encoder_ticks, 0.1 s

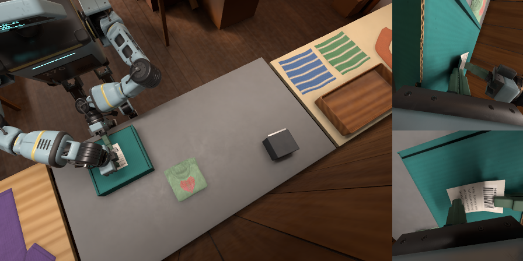R joints 128 1 -110 59 107 -74 -34, 610 10 95, 5 6 -100, -100 2 -5, 0. L joints 121 12 -115 119 20 -95 29, 523 17 96, 89 -2 -46, 46 1 89, 0. Torso joints 370. Base. Camera 895 232 956, -28 18 -94, 48 88 2
3503,2065,801,2725,3263,1211,1661,0,3420,2188,735,3404,2274,972,2376,0,370,0,0,2048

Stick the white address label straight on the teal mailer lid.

3498,2064,799,2724,3259,1217,1661,2,3421,2188,735,3403,2274,972,2376,5,370,0,0,2048
